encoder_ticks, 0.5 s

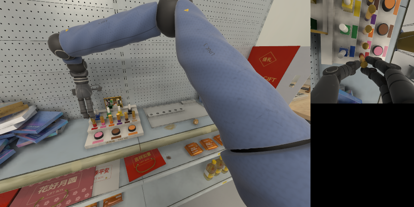R joints 128 2 -114 87 -69 46 -11, 714 165 120, -13 2 -99, -99 -10 13, 4, tips 0 -15 176, 15 17 179, -15 6 176. Torso joints 527. Base. Head -18 28. Camera 143 -30 451, 84 -27 -47, -31 -95 0
3503,2071,756,3040,1257,2573,1918,4,0,-15,176,15,17,179,-15,6,176,527,0,0,2048,1842,2366

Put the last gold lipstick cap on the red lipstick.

3486,2073,757,3050,1266,2552,1929,0,0,-4,172,15,-1,172,-15,6,175,527,0,0,2048,1843,2366
